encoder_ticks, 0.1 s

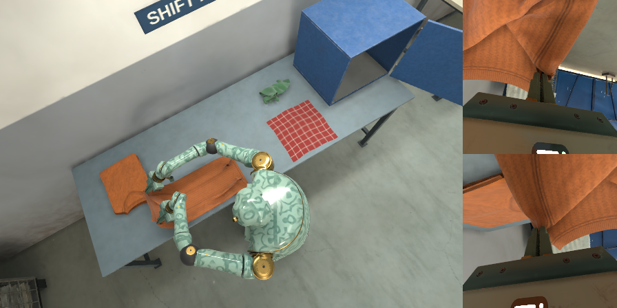R joints 89 27 -69 70 83 -55 22, 758 -111 176, 66 43 -62, -55 84 0, 4. L joints 116 0 -113 77 95 -108 148, 653 51 174, 65 42 -63, -55 84 -1, 4. Torso joints 245. Base. Camera 92 213 1547, 13 -38 -92, -99 -7 -11
3060,2358,1257,2839,2988,1420,2304,4,3368,2050,765,2926,3132,821,3730,4,245,0,0,2048

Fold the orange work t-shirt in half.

3060,2361,1257,2846,2985,1420,2308,1,3370,2048,764,2930,3136,817,3736,1,245,-13,-8,2048
